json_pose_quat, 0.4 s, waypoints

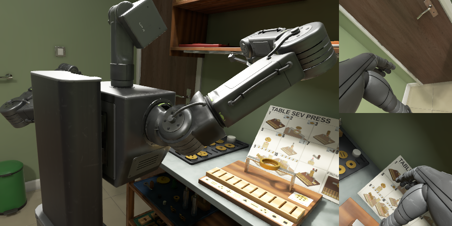R 540 -176 1183, 0 0 -100, 100 0 0, 81, tips 13 -10 103, 18 89 104, 3 90 105, -11 90 102, -24 88 86. L 294 609 1079, 31 14 -94, -85 -40 -34, 81, tips 13 10 103, 18 -89 104, 3 -90 105, -11 -90 102, -24 -88 86. Base. Camera -324 -514 1304, 73 64 -24, 67 -74 6
{"right": {"position": [0.540, -0.176, 1.183], "rotation": [0.000, -0.708, -0.707, 0.001], "gripper": 0.081, "thumb": [0.013, -0.010, 0.103], "index": [0.018, 0.089, 0.104], "middle": [0.003, 0.090, 0.105], "ring": [-0.011, 0.090, 0.102], "little": [-0.024, 0.088, 0.086]}, "left": {"position": [0.294, 0.609, 1.079], "rotation": [0.145, -0.831, 0.530, -0.093], "gripper": 0.081, "thumb": [0.013, 0.010, 0.103], "index": [0.018, -0.089, 0.104], "middle": [0.003, -0.090, 0.105], "ring": [-0.011, -0.090, 0.102], "little": [-0.024, -0.088, 0.086]}, "base": [0.000, 0.000, 0.000]}

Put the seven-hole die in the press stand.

{"right": {"rotation": [0.000, -0.708, -0.707, 0.000], "gripper": 0.067, "index": [0.014, 0.089, 0.104], "middle": [0.004, 0.044, 0.083], "ring": [-0.010, 0.043, 0.089], "little": [-0.021, 0.054, 0.090]}}
